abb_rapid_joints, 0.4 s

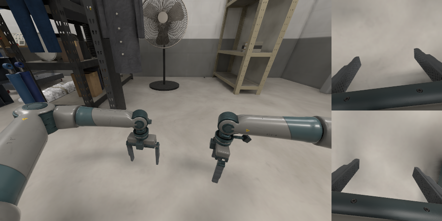R joints 97 38 -102 113 -89 81 -5, 546 -167 261, 0 0 -100, -99 17 0, 128. L joints 94 41 -102 114 89 -80 72, 547 189 241, 0 0 -100, -1 -100 0, 128. Torso joints 27. Base. Head 9 29. Camera 143 14 779, 87 13 -48, 15 -99 0
T_ROB_R: MoveAbsJ [96.6,38.1,-102.2,113.5,-88.7,80.6,-5.3], vmax, fine, tool0;
T_ROB_R: g_MoveTo 128.0;
T_ROB_L: MoveAbsJ [93.9,40.9,-101.8,113.7,88.7,-80.3,72.3], vmax, fine, tool0;
T_ROB_L: g_MoveTo 127.7;
Set_torso [27.2];
Set_base [0.0,0.0,0.0];
Set_head [8.6,28.7];

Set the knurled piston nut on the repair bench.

T_ROB_R: MoveAbsJ [96.6,38.1,-102.2,113.5,-88.6,80.5,-5.4], vmax, fine, tool0;
T_ROB_L: MoveAbsJ [93.9,40.8,-101.8,113.7,88.8,-80.3,72.3], vmax, fine, tool0;
Set_base [52.2,-57.2,-0.1];
Set_head [8.7,28.7];
